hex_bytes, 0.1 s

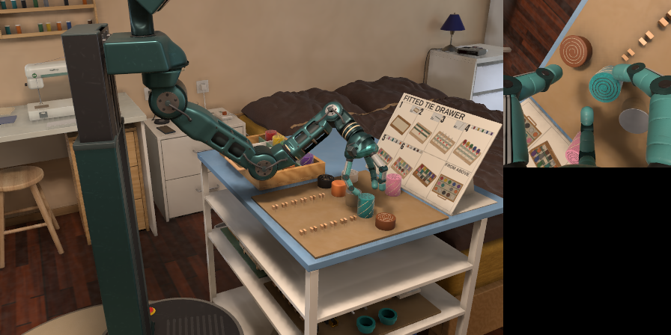R 327 618 1284, 24 91 -35, -52 42 74, 67, tips 0 -41 152, 37 21 152, -37 21 152. Base. Camera 724, -1 39 92, 100 3 0

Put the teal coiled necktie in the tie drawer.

7FF8148207FF80780E8A7800800800800800800800800800800800800
